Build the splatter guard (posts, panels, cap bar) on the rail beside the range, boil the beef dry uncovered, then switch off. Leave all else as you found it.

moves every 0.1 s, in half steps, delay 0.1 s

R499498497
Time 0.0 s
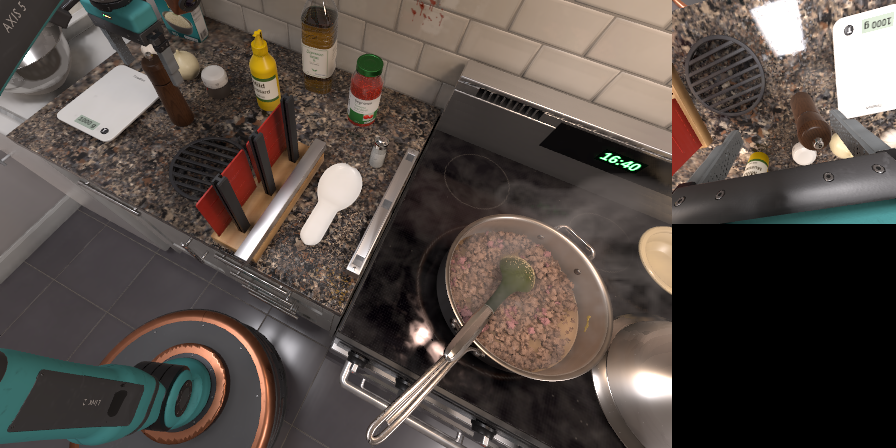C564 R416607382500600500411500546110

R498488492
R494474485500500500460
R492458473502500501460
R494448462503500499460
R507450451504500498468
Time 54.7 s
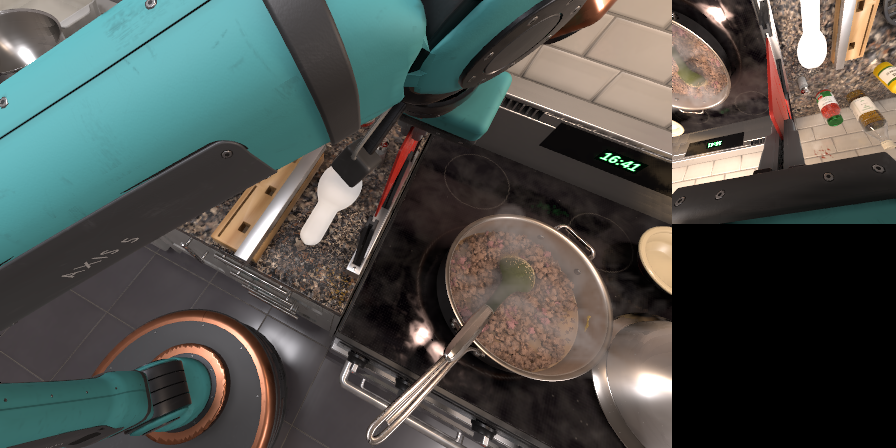C564 R526566313522588542411500546003

R497508498
R497510498
R497510498
R497512498
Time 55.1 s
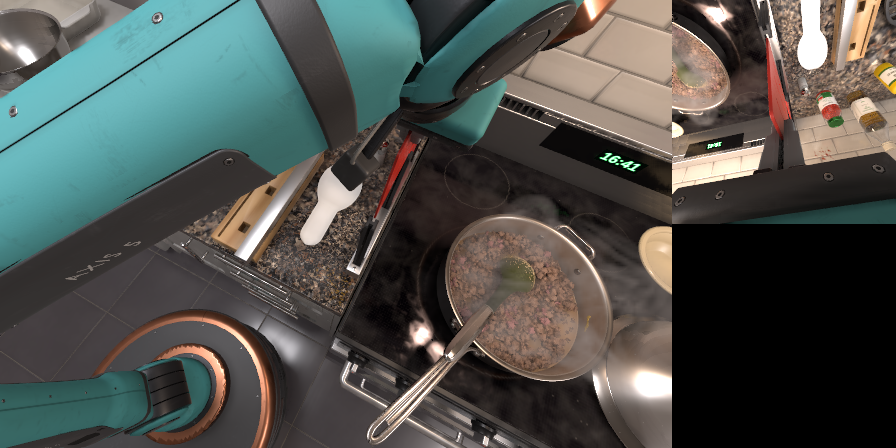C564 R526568313522588542411500546003

R497512498
R497512498
R497510498
R496508500
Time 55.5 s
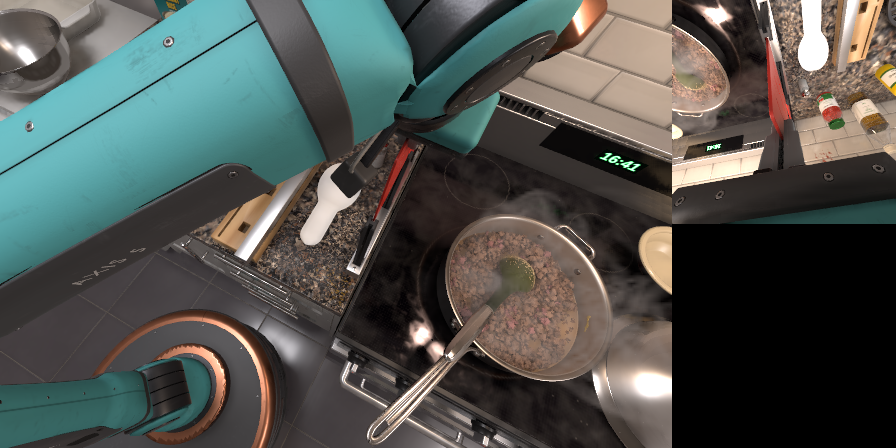C564 R526570312522588542411500546003

hold
hold
hold
hold
R497510498
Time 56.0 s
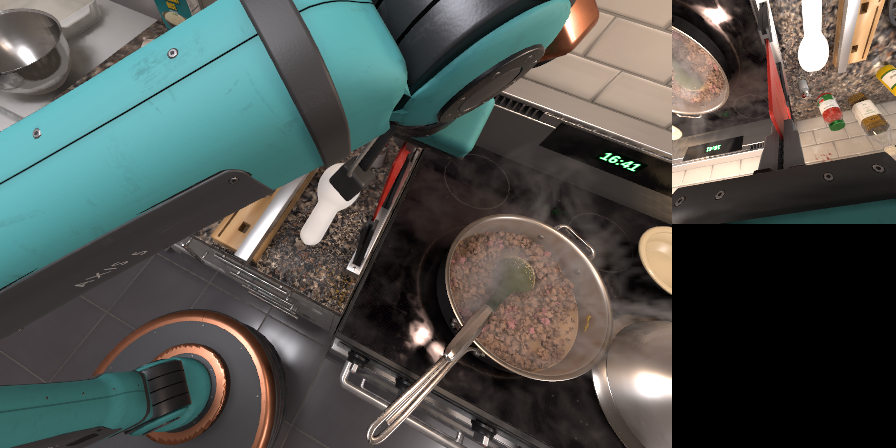C564 R526571313522588542411500546003

R497526498
R497548498
R498564499
R498578499
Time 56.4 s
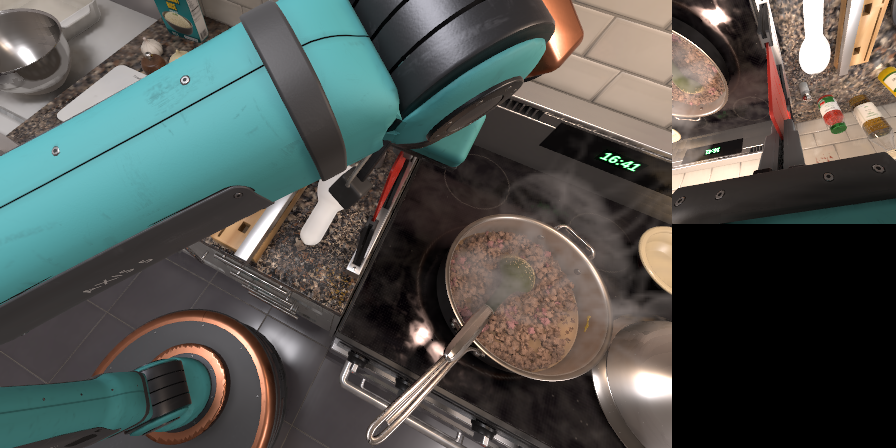C564 R526576313522588542411500546003

R498584499
R497586498
R497586498
R497586498
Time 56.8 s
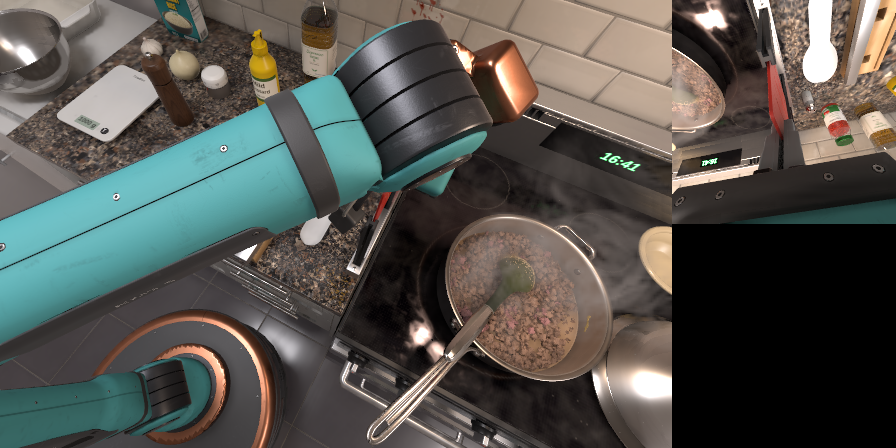C564 R526589313522588542411500546003

R497586498
R497578498
R497568498
R497552498
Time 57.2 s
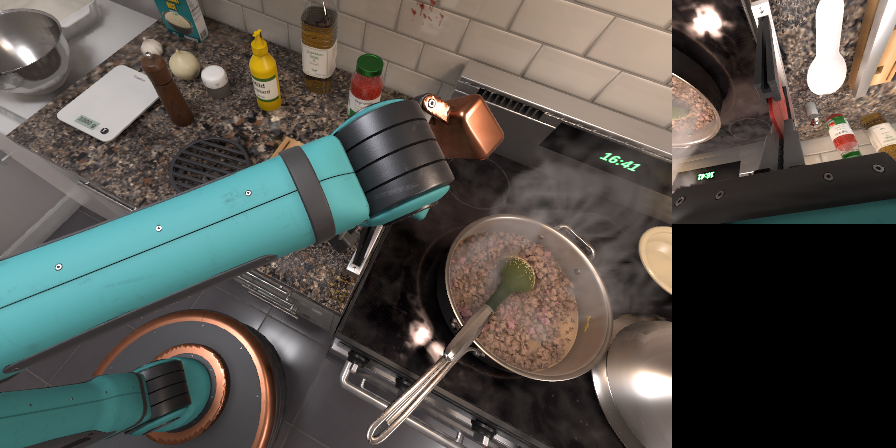C564 R526604313522588542411500546003

R497538498
R497528498
R498520499
R498514499
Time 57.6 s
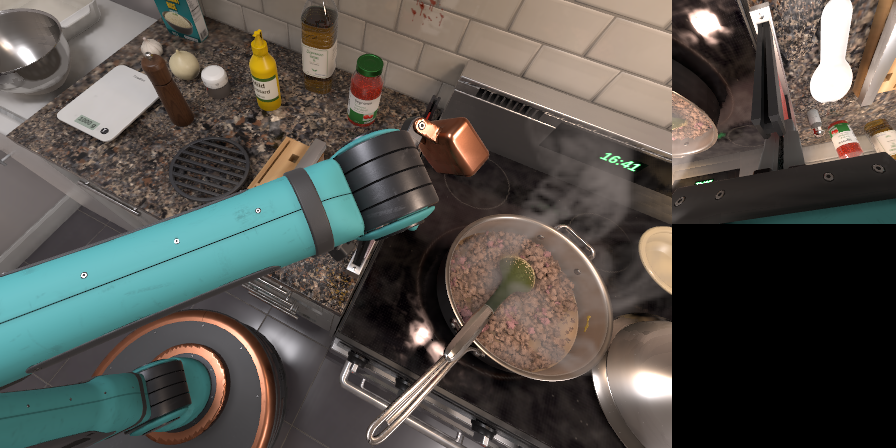C564 R526610313522588542411500546003

R498506499
hold
hold
hold
R498496499
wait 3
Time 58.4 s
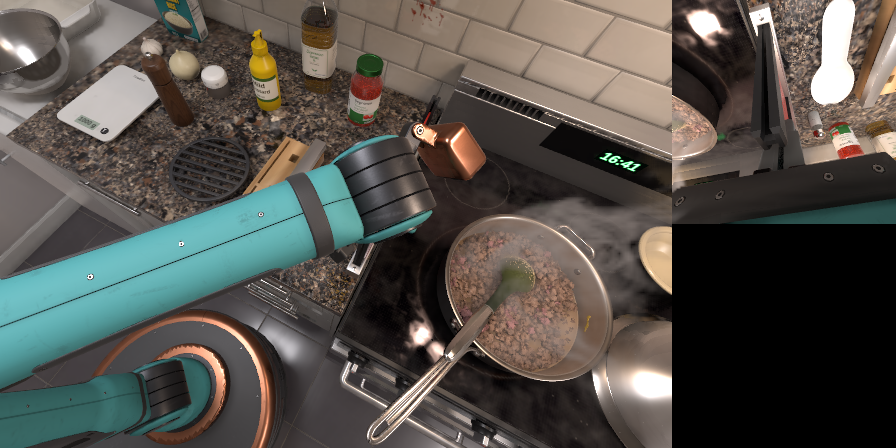C564 R527611313522588542411500546003

R497498498500500500523
hold
hold
hold
R498492499
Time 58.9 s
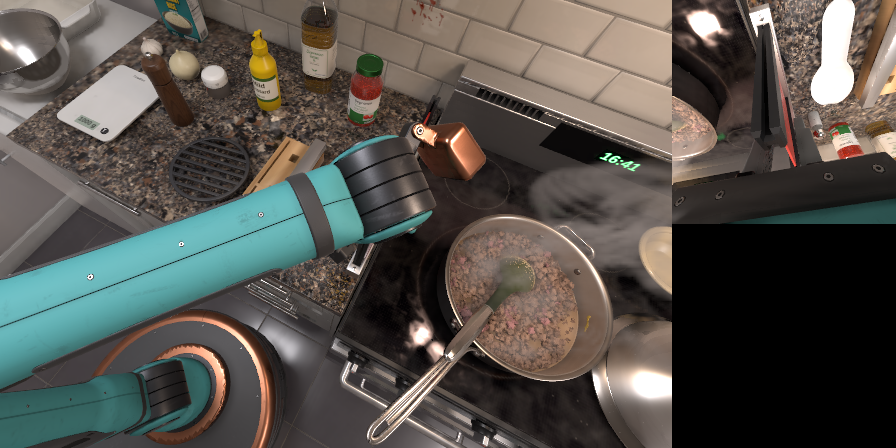C564 R526611312522588542411500546026

R498478499
R498460499
R498440499
R490432501500500500526
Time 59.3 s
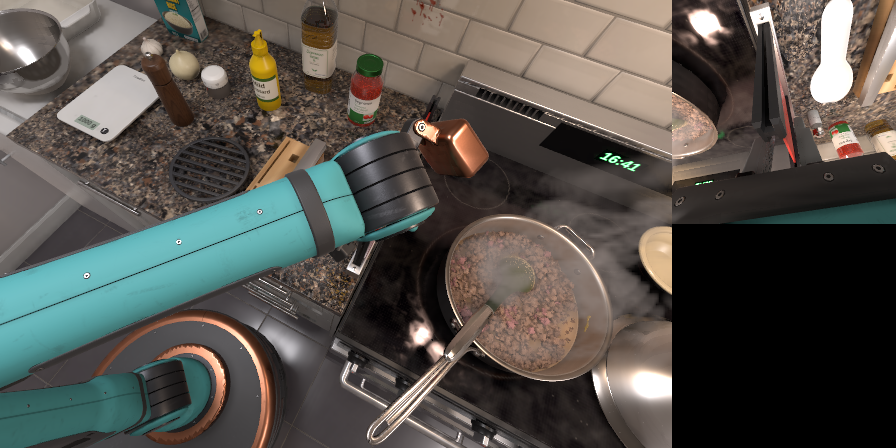C564 R527609313522588542411500546026

R474442509498500499500
R453464517497500501500
R429492529494500503500
R410516537491500504500
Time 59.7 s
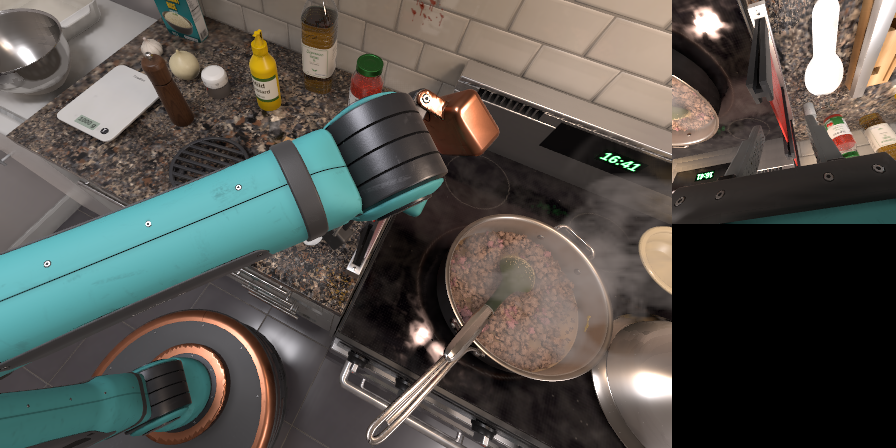C564 R524600314522588542411500546052

R395540544490500506500
R389558545488500505500
R389572543487500507500
R393582543487500507500
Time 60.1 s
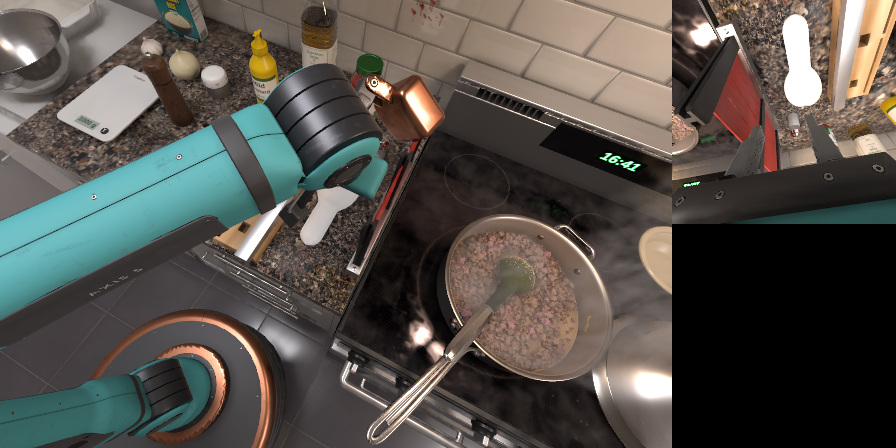C564 R507606321520591536411501546052

R396584542489500507500
R399582540489500507500
R406570536490500506500
R416556531493500505500
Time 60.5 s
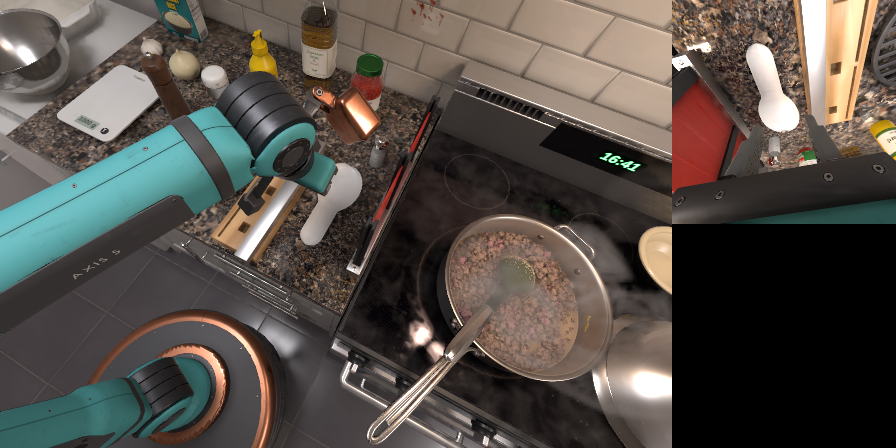C564 R493618327517594531412501547052

R433540524494500503500
R452526516495498504500
R474512510
hold
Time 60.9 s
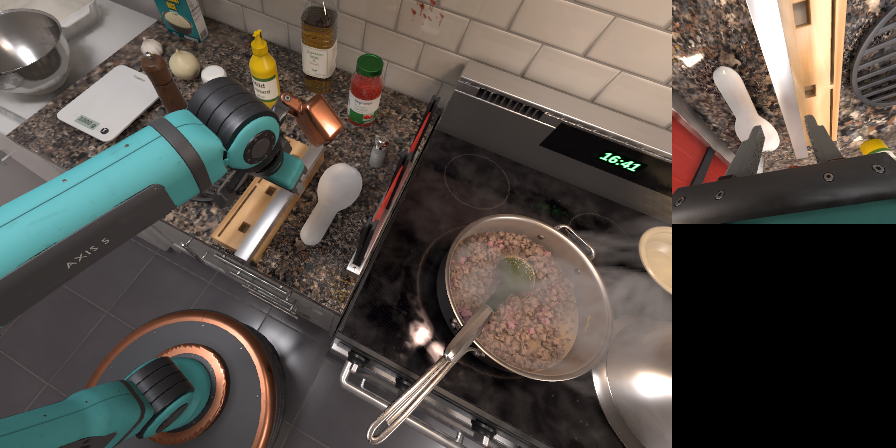C564 R481626332515595526411501546052

R495500502
hold
hold
hold
